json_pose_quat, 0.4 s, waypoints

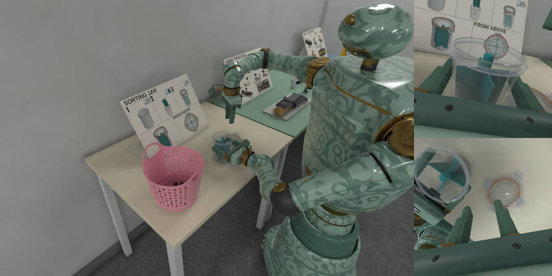R 410 -296 947, 0 1 -100, 24 -97 -1, 36. L 449 -224 857, 69 -72 -1, -72 -69 0, 86. Base. Camera 566 625 1483, -5 -82 -57, -100 5 1
{"right": {"position": [0.410, -0.296, 0.947], "rotation": [0.006, -0.993, -0.122, -0.003], "gripper": 0.036}, "left": {"position": [0.449, -0.224, 0.857], "rotation": [0.277, 0.652, -0.279, 0.648], "gripper": 0.086}, "base": [0.000, 0.000, 0.000]}

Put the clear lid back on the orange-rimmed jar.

{"right": {"position": [0.382, -0.357, 0.895], "rotation": [0.004, -0.992, -0.122, 0.000]}, "left": {"position": [0.450, -0.223, 0.858], "rotation": [0.276, 0.652, -0.279, 0.649], "gripper": 0.077}}
